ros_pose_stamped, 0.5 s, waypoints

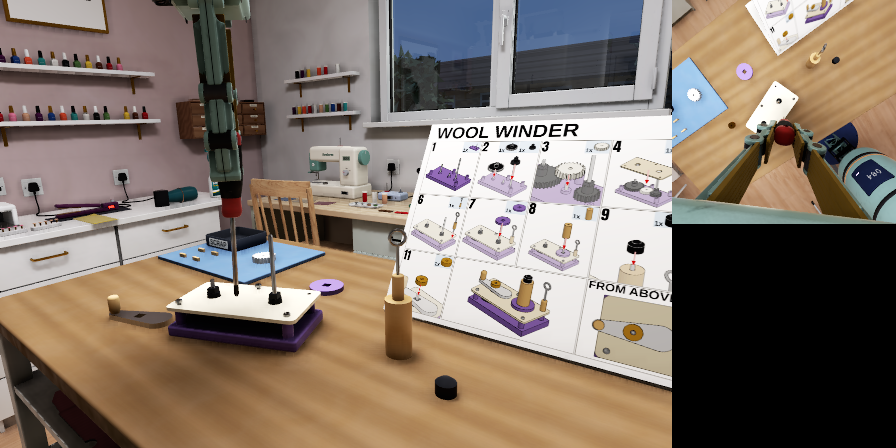R 590 74 238, 0 0 -100, -79 -62 0, 31. Base. Camera 208 -296 270, 84 49 -22, 50 -87 -4
pose: {position: {x: 0.5904, y: 0.0742, z: 0.2380}, orientation: {x: -0.899, y: 0.438, z: 0.000, w: 0.001}}
gripper: {position: 0.0305}
base: {forward: 0.0000, left: 0.0000, turn_left: 0.000}

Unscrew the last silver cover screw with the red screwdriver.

pose: {position: {x: 0.5953, y: 0.0486, z: 0.2367}, orientation: {x: -0.647, y: 0.762, z: -0.003, w: -0.001}}
gripper: {position: 0.0003}
base: {forward: 0.0000, left: -0.0001, turn_left: 0.001}
